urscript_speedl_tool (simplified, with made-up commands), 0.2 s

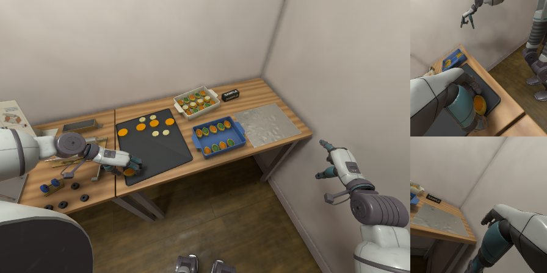R 480 583 317, 9 83 55, 14 -56 82, 86, tips 21 -14 152, 22 130 153, 9 54 93. L -357 684 309, 0 100 0, -98 1 -20, 62, tips 21 -17 153, 34 -99 154, 9 -99 154. Base. Head 9 53. Camera 1519, 0 80 60, 100 0 0

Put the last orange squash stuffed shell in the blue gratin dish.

right: speedl(in_tool([0.000, 0.000, 0.000, 0.00, 0.00, 0.00]), a=5)
right: rq_move(71)
right: set_thumb([0.000, 0.000, 0.000])
right: set_index([0.000, 0.000, 0.000])
right: set_middle([0.000, 0.000, 0.000])
left: speedl(in_tool([0.001, 0.000, 0.033, 0.00, 0.00, 0.00]), a=5)
left: rq_move(120)
left: set_thumb([0.000, 0.000, 0.000])
left: set_index([0.000, 0.000, 0.000])
left: set_middle([0.000, 0.000, 0.000])
set_base([0.000, 0.000, 0.00])
set_head([0.00, 0.00])
